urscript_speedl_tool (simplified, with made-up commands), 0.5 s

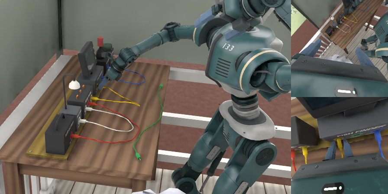R -157 873 1759, -57 82 6, 13 1 99, 24. L 221 346 1099, -54 67 51, 84 39 37, 110. Base. Camera 1747, 3 46 89, 100 -7 0

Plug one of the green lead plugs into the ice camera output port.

right: speedl(in_tool([-0.017, 0.011, -0.081, -0.07, -0.01, 0.12]), a=5)
right: rq_move(205)
left: speedl(in_tool([0.000, 0.000, 0.000, 0.00, 0.00, 0.00]), a=5)
left: rq_move(0)
set_base([0.000, 0.000, 0.000])
